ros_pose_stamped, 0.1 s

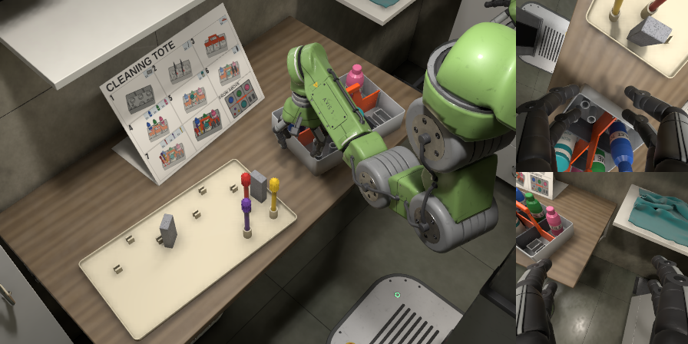R 326 -489 259, 73 16 -67, 36 -92 18, 126, tips 18 -74 147, 18 74 147, -18 74 147, -18 -74 147. L 458 63 137, -1 2 -100, 91 41 0, 58, tips 18 37 146, 18 -37 147, -18 -37 147, -18 37 147. Base. Camera -79 778 1204, 41 -43 -80, -73 -68 -1
right_pose: {position: {x: 0.3264, y: -0.4891, z: 0.2593}, orientation: {x: 0.890, y: 0.206, z: 0.407, w: 0.007}}
right_gripper: {position: 0.1261}
right_thumb: {thumb_x: 0.0184, thumb_y: -0.0738, thumb_z: 0.1467}
right_index: {index_x: 0.0184, index_y: 0.0737, index_z: 0.1467}
right_middle: {middle_x: -0.0184, middle_y: 0.0737, middle_z: 0.1467}
right_ring: {ring_x: -0.0184, ring_y: -0.0737, ring_z: 0.1467}
left_pose: {position: {x: 0.4578, y: 0.0635, z: 0.1371}, orientation: {x: -0.543, y: -0.839, z: -0.007, w: 0.011}}
left_gripper: {position: 0.0582}
left_thumb: {thumb_x: 0.0183, thumb_y: 0.0368, thumb_z: 0.1464}
left_index: {index_x: 0.0184, index_y: -0.0374, index_z: 0.1469}
left_middle: {middle_x: -0.0184, middle_y: -0.0370, middle_z: 0.1467}
left_ring: {ring_x: -0.0184, ring_y: 0.0369, ring_z: 0.1468}
base: {forward: 0.0000, left: 0.0000, turn_left: 0.000}

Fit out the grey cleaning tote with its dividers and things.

right_pose: {position: {x: 0.3262, y: -0.4891, z: 0.2594}, orientation: {x: 0.890, y: 0.206, z: 0.407, w: 0.008}}
right_index: {index_x: 0.0184, index_y: 0.0736, index_z: 0.1467}
right_middle: {middle_x: -0.0184, middle_y: 0.0736, middle_z: 0.1467}
left_pose: {position: {x: 0.4698, y: 0.0998, z: 0.1355}, orientation: {x: -0.603, y: -0.796, z: -0.027, w: 0.033}}
left_gripper: {position: 0.0586}
left_thumb: {thumb_x: 0.0183, thumb_y: 0.0369, thumb_z: 0.1471}
left_index: {index_x: 0.0184, index_y: -0.0373, index_z: 0.1470}
left_middle: {middle_x: -0.0184, middle_y: -0.0367, middle_z: 0.1466}
left_ring: {ring_x: -0.0184, ring_y: 0.0374, ring_z: 0.1468}
base: {forward: 0.0001, left: 0.0000, turn_left: 0.000}
